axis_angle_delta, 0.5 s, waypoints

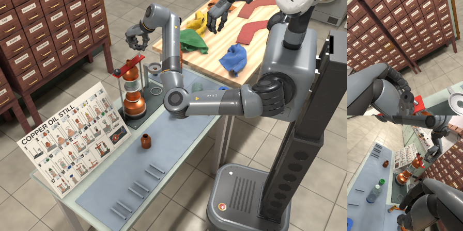R 366 -297 1119, 0 0 -100, 67 74 0, 9, tips 17 34 123, 25 60 124, 6 59 125, -13 40 67. L 646 -34 1139, 1 -5 -100, -99 12 -2, 20, tips 16 -27 124, 25 -64 125, 6 -63 125, -14 -42 56. Base. Camera 141 992 1956, 22 -63 -74, -95 -32 0

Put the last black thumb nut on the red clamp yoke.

right position: -0.1 0.1 0.1; gripper: 0.9; thumb: 0.0 -0.1 0.0; index: 0.0 0.1 0.0; middle: 0.0 0.0 0.0; ring: 0.0 0.0 -0.1
left position: 0.3 0.0 -0.9; rotation: -0.28 -0.85 0.45 0.6; gripper: 0.6; thumb: 0.1 -1.3 -0.3; index: -0.1 0.9 -0.2; middle: 0.0 0.6 -0.2; ring: 0.0 0.0 0.0
base: 0.0 0.0 0.0
